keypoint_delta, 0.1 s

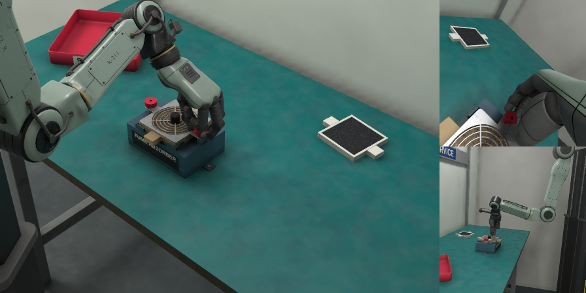R -34 893 1162, -1 100 0, 85 0 -52, 21, tips 20 36 149, 31 76 150, 8 76 150, -14 49 79. Base. Camera 992, 1 63 78, 100 -1 0

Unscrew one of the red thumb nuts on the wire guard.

R499500498515500485487500519t501518494i498489496m500490495r500500497 B500500500
